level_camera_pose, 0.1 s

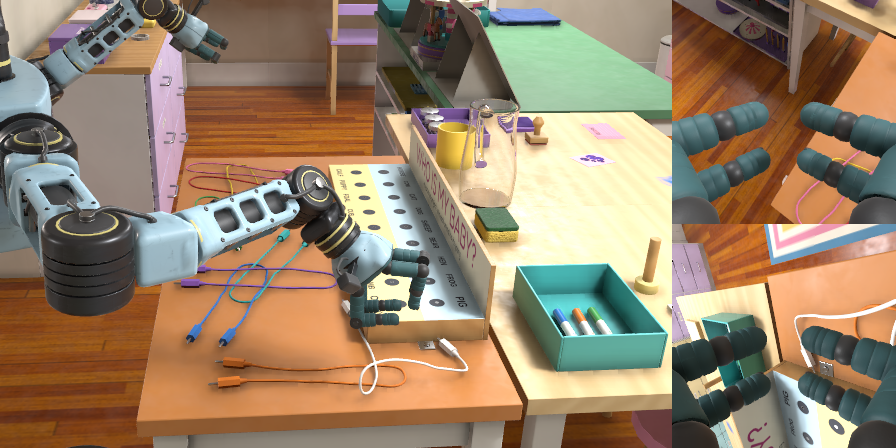R 116 579 966, 70 71 -11, -70 71 9, 20, tips 19 -18 109, 19 18 109, -19 18 109, -19 -17 109. L -256 459 1890, 59 64 49, 64 0 -77, 18, tips 19 17 109, 19 -17 109, -19 -17 109, -19 17 109. Base. Camera 696, 1 42 91, 100 -2 0
R529645492570571489430571509020t500500500i500500500m500500500r500500500 L436615722559564549564500423018t500500500i500500500m500500500r500500500 B500500500

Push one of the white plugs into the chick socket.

R531645494588548504452587506020t500499500
